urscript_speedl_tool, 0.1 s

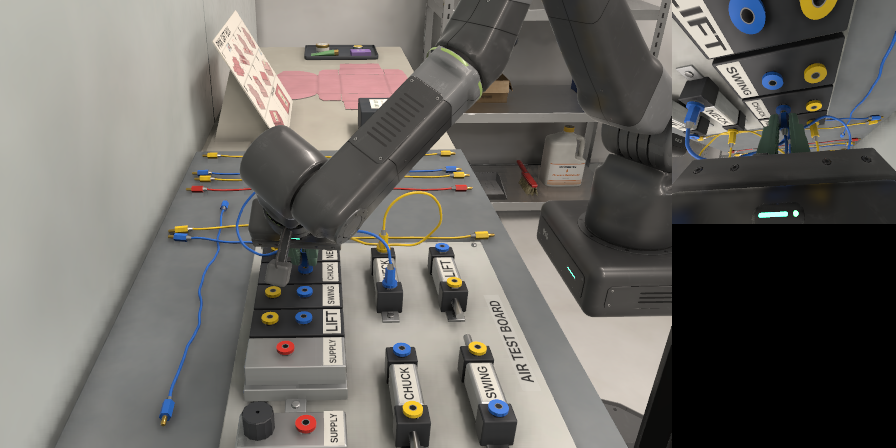R -44 439 738, 5 81 58, -100 0 9, 12. Base. Camera 524, 0 47 88, 100 0 0

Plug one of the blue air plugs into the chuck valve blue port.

speedl(in_tool([0.018, -0.001, 0.023, 0.00, 0.00, 0.00]), a=5)
rq_move(255)
set_base([0.000, 0.000, 0.00])
